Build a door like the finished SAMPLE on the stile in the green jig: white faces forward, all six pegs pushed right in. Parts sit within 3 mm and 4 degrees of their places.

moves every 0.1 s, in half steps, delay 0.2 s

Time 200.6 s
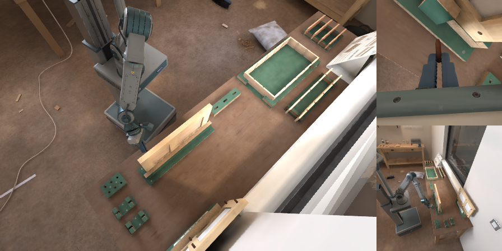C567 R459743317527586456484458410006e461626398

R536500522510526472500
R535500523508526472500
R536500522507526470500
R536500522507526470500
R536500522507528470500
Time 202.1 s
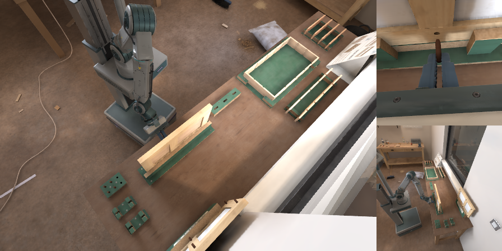C567 R484744328547571448425501434006e464625402

hold
R504498494
R511498488
R515500482e512508498
R517500482
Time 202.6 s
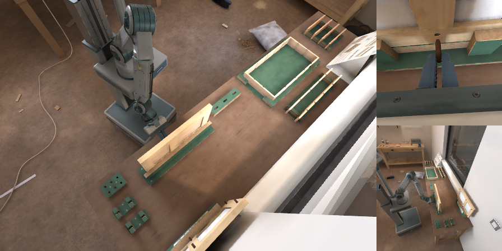C567 R485744327547571448425501434006e465626402

R517500482
R515500482
R512500486
R508500491
hold
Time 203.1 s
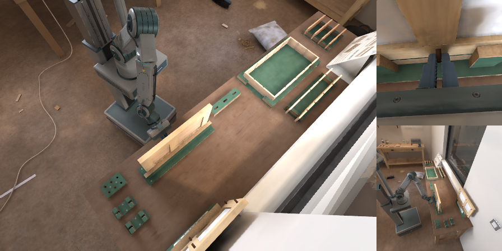C567 R489744323547571448425501434006e467628401

hold
hold
hold
R501500497500500500512
hold
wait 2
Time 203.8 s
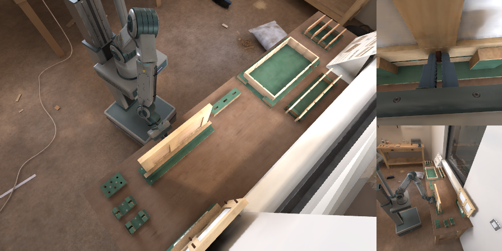C567 R490744323547571448425501434018e467628400

R497498503
R483500518
R471500533
R476500529
hold
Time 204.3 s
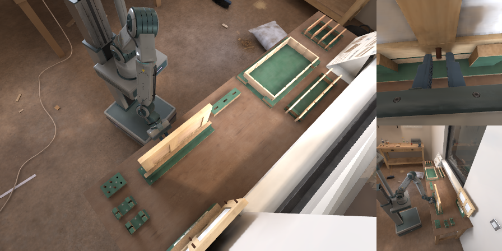C567 R487744326547571448425501434018e466626401

hold
hold
hold
R480498504498494507500
R462498506494488514500
R451498497493484523500
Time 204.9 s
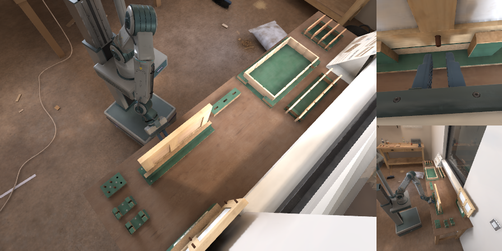C567 R485744328546572448426500433018e465626402

R455502485494480527500
R457504478493478532500
R455504477494476533500
R455504479494476533500e504504494
R453504477493478532500
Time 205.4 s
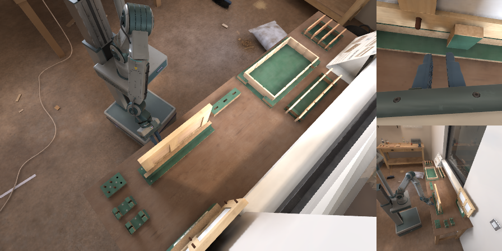C567 R473744325538579451441480422018e462625401

R455504479493478532500
R455502477491478532500
R455502477491478532500
R455502477493478532500
R456502474494478533500
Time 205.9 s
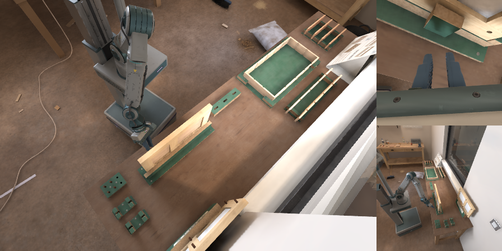C567 R462745319525584452466461414018e463626399

R454502475494478533500
R456502474494476533500
R456500474493476532500
R455500472493478532500
R457500472496478533500
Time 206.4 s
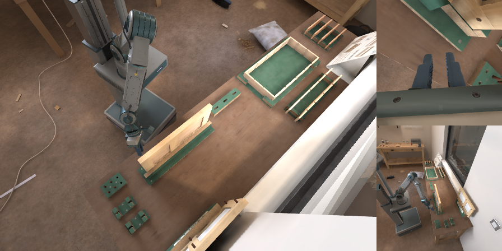C567 R450746312511587451497451413018e465629396

R457502472496478533500e520520485
R459500469496478533500
R459500469496478533500
R460498467498478532500
R460498467498478534500
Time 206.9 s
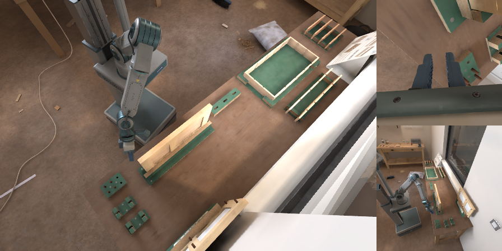C567 R440746305496586449528451417018e469634392

R461498464498478534500
R463498464498478534500
R462498462500480534500
R466498459503480535500
R467498456503480535500
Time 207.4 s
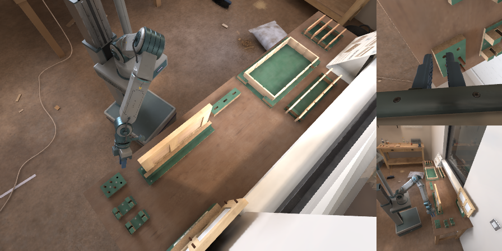C567 R430746296482582446556463425018e472640387

R469498455503480535500
R467496456503482535500
R469496455503480535500
R469496457502480533500
R471496461503484528500
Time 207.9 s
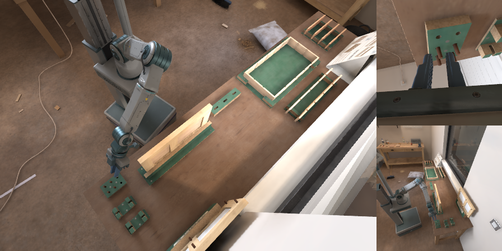C567 R422745285468577444576485436018e478652381

R478498469502488525500
R490498482500492515500
hold
R498498501500500500500
hold
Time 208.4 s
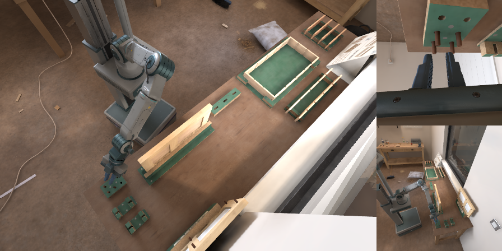C567 R417745278461571442583500444018e479657377

hold
hold
R499514498
R499528496
R499536496
R499530496
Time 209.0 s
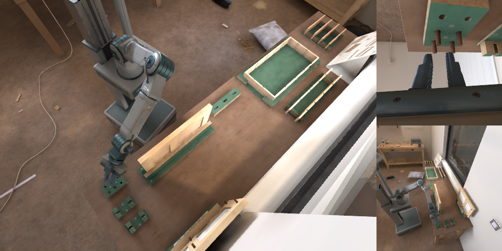C567 R417746278461572442583499444018e479659376

R499520498
hold
R500500500
R503498501500500500481
hold
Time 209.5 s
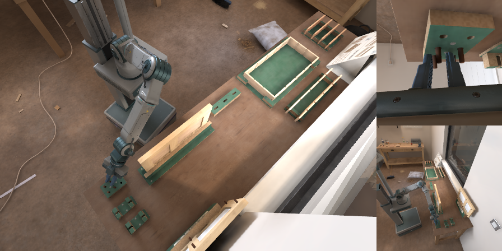C567 R416752278461571442583500444018e477659374

R500500500
hold
hold
hold
R498484501
R498468501
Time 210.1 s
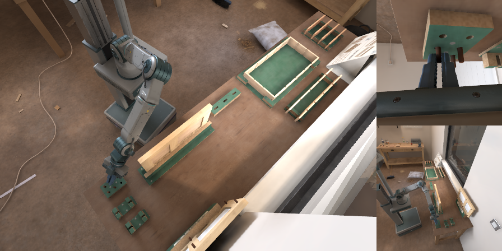C567 R417752278461571442583500444006e477659374

R500452500
R502448499
R500464500
R500484500
hold
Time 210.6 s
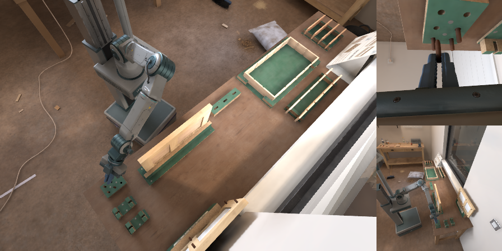C567 R417742278461572442583500444006e481658378

hold
hold
R504502507501508491500
R509502516502514480500
R514502523502520474500
R512502525501524470500
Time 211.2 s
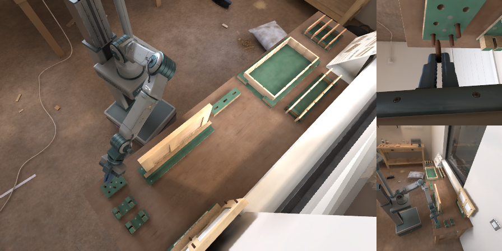C567 R417742278462573444581497441006e482659379

R512504525503526470500
R515504527502526468500
R515504527502524468500
R515502527502524468500
R514504525503524470500
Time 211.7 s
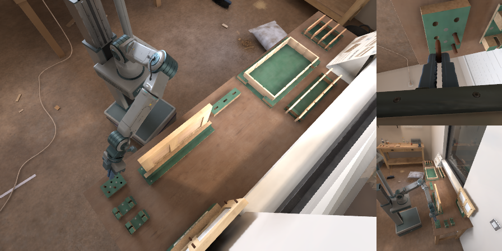C567 R421743285471583452563479426006e482657380

R516502524503526470500
R520502523502526468500
R519502521502526468500
R519504521502524468500
R521502520503524470500
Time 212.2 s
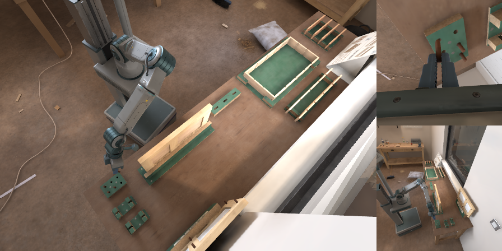C567 R425743291485590458538466414006e480653381

R523502520503524470500
R524502517502524468500
R524502517502524468500
R524500515502524468500
R526500515502526468500
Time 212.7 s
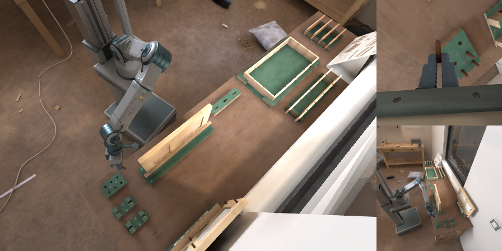C567 R431744296501592462508462408006e475648382

R526502515502526468500
R526500515503524470500
R528500514503524470500
R527500512502524468500
R527500512502524468500
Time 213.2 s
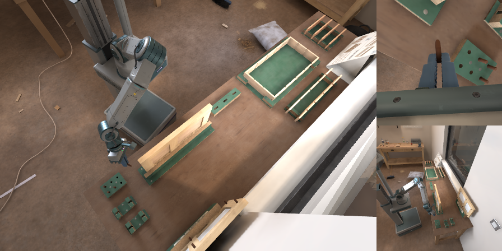C567 R437744299517591461478465409006e471643383

R527500512502524468500
R529500512502524468500
R526500510502526468500
R526498510503526470500
R526498510503524470500
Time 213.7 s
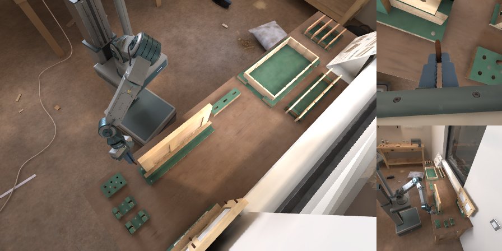C567 R444744302533584458451477416006e467640383

R528498510502524468500e492494502
R526500508500524468500e496498501
R532500507501522470500
R535502499501518479500
R535504491502512487500
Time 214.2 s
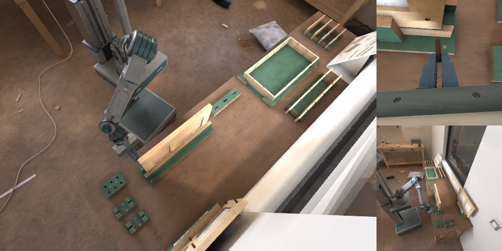C567 R451744305544575451430495429006e465638384

R527504491500504494500
hold
hold
hold
hold
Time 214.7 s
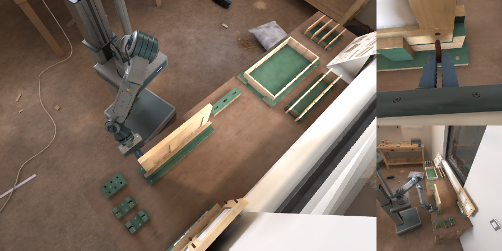C567 R457744304547571448425502434006e466639384

R504500492500502500500
R510498486
R515498482
R515500482
R517500482
R515500482
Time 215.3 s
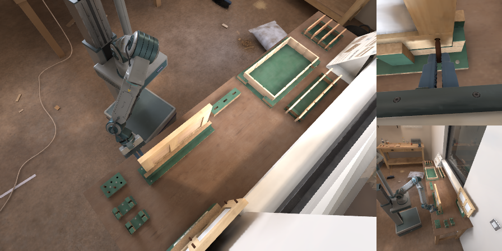C567 R459744301547571448424502435006e467640384

R512500486
R506500492
R503500497
hold
hold
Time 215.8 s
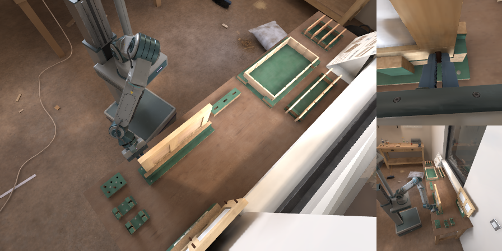C567 R462744298547571448424502435006e467641383

hold
R501498497500500500512
hold
R500500500
hold
R499500503
R485500518
R471500533
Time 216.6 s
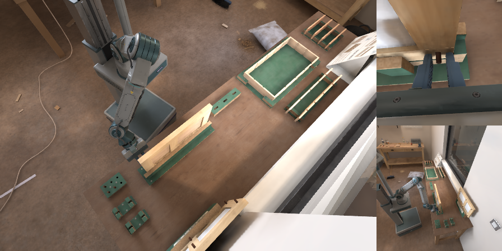C567 R462744298547571448424502435018e467641383

R474500529e496492506
hold
hold
hold
hold
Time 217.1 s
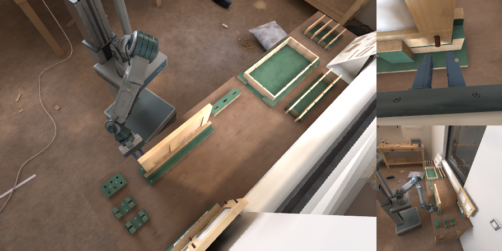C567 R458744303547571448424502435018e466639384

R485498507498494507500
R471496514499486515500
R462496512497478524500
R465498503498474528500
R469500495497472530500
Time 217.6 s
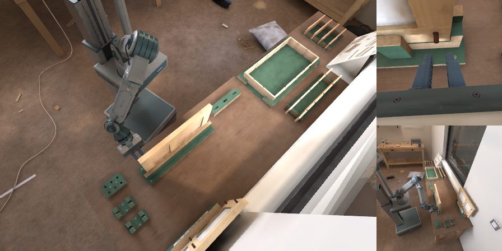C567 R454744304545574450429496430018e465638384

R468498493498472532500
R469500495498472532500
R469500495498472532500
R468500493497472530500
R468498493497474530500e516512497
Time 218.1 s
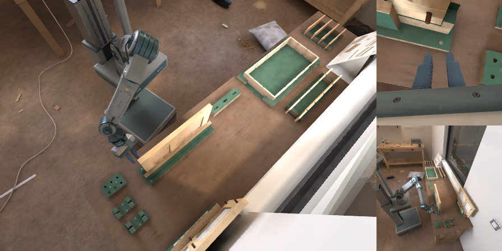C567 R446743304535584458451478416018e467640384

R468498493497474530500e518514496
R468498493498472532500
R468498491498472532500
R469498489497472530500
R473500488495472531500
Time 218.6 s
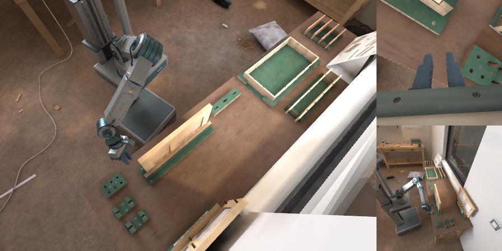C567 R438743302522590463481467408018e470643383

R472500486495472531500
R476500485495474531500
R476500483495474531500
R477500482495472531500
R479498480495472531500
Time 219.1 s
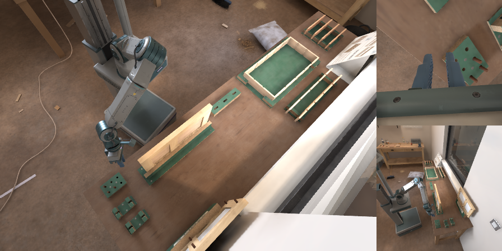C567 R431743298506593463513463408018e474646382

R482500476495472531500
R485502473495472531500
R484502471493472532500
R486500471493472530500
R490502470493472530500
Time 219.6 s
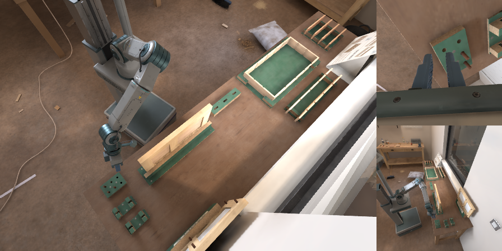C567 R426743292491591459544467417018e477650381

R491502467493472530500
R493504465493472530500
R494502462493472530500
R496502461493472530500
R498502461493472530500
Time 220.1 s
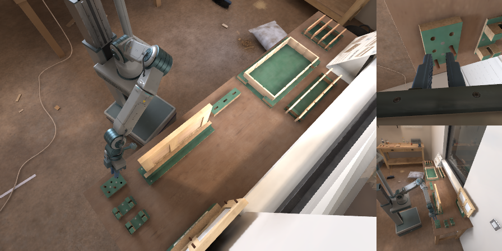C567 R424744284480584450571477433018e478654379

R496502461491472530500e492508488
R497502463492472528500
R497502470493476525500
R498500473494480521500
hold
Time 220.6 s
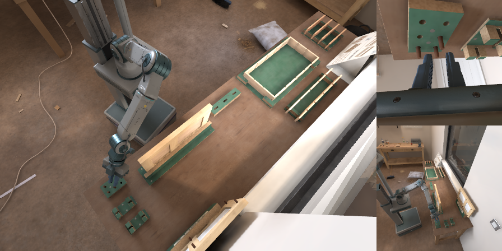C567 R423745275474575439589494454018e475655376

R500498494499496504500
hold
hold
hold
R501514497498498501500
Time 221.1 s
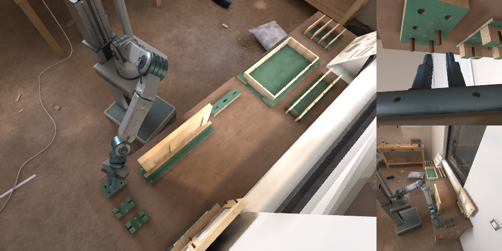C567 R422745272472572436592500460018e474655375

R501528496
R501536496
R501530496
R501518497
hold
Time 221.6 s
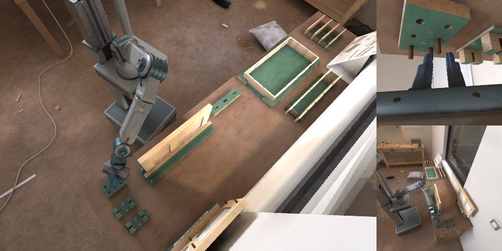C567 R423750271473571435592500461018e475659373

hold
R500500500499500498481
hold
hold
hold
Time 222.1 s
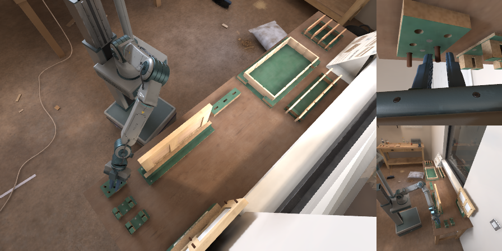C567 R423752271473571435592499461007e475660372

hold
hold
R500486500
R500468500
R500450500
R501446502
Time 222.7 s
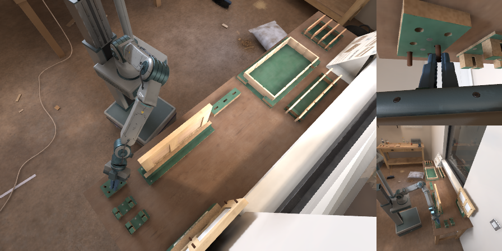C567 R423749271473571435592499461006e473657373

R498464501
R498484501
hold
hold
hold
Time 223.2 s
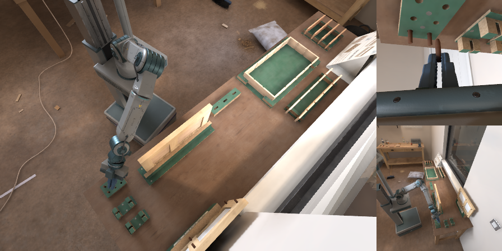C567 R423742271473571435592499461006e471652376

R508498518499506492500
R516494537496514482500
R523488553496522474500
R523488560495524470500
R525488564496526468500
R523488566493526466500
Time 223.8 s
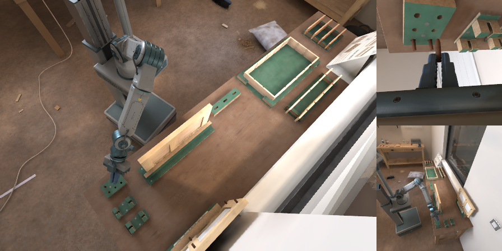C567 R427740280476573436585484450006e471644382

R525490565494526468500e505464547
R527490563494524468500e506466546
R527488563496524468500e496462547
R527488563496526468500e493462549
R530488562496526468500e487460550
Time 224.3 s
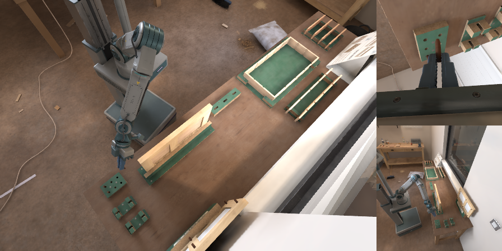C567 R433736296483576437564459435006e471634394

R534486560498526467500e479458551
R537484562500524466500e468456552
R542484560500524468500e462454552
R546482559500524468500
R551480559502524468500
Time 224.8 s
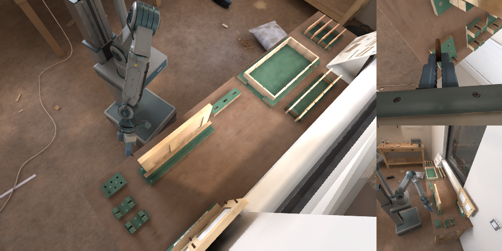C567 R442732311491578438534444425006e465624407

R554480558504524467500
R558478557504524465500
R562478556504524465500
R566476556506522467500
R570474555508522466500
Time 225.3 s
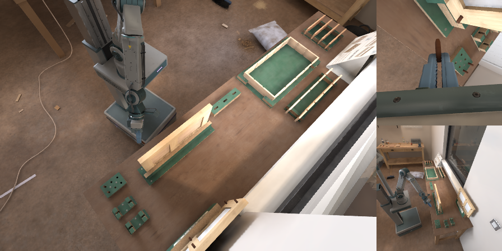C567 R456727326501580441500441420006e453614420

R572474553508522466500
R578474553508522466500
R582472553510520465500
R582470551510520465500
R583468549510518465500
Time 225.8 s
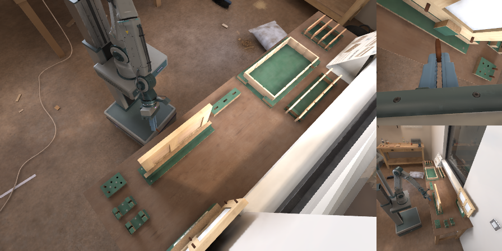C567 R475720339513582445469451419006e442610429

R589468549512518465500
R589468549512518465500
R589468549512518465500
R587468550510518465500
R587466548512520465500
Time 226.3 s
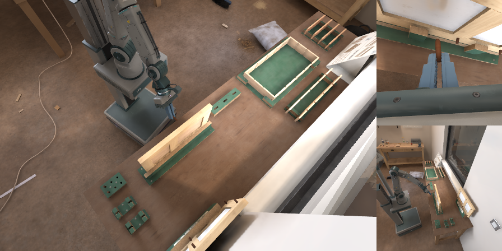C567 R496712352529581449443471423006e436608434

R587466548512518465500
R581470543511518469500
R570476536508514474500
R562486516505510482500
R550496499503506489500
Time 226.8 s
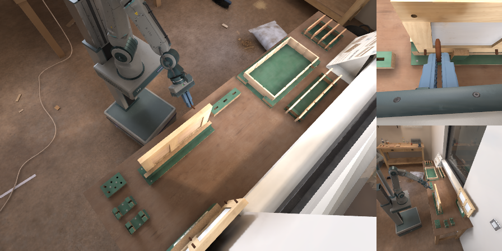C567 R516704363542576450427496432006e436608436

R531502492
hold
hold
hold
hold
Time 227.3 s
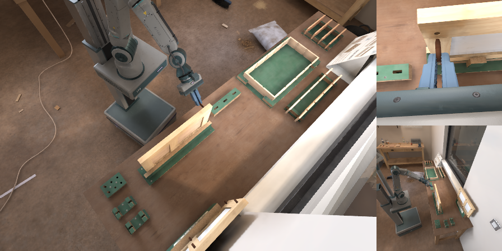C567 R523703362544574450425500434006e441609436

R506500494
R511500488
R515500482
R517498480499500498500
R518498477
R520498477
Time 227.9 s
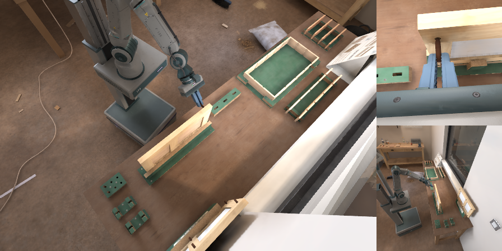C567 R525704360544574450425500434006e444609434

R518500477
R517498482
R512498486
R508498491
hold
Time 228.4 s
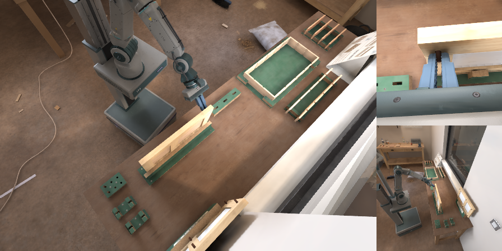C567 R530703355545574450425501434006e448611431

hold
R500498500
R497498503500500500513
R497498503
hold
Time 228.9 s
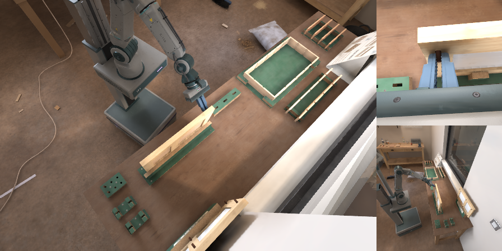C567 R530703355545574450425501434010e448611431

hold
R498500501
R497500503
R494500508
R491500511
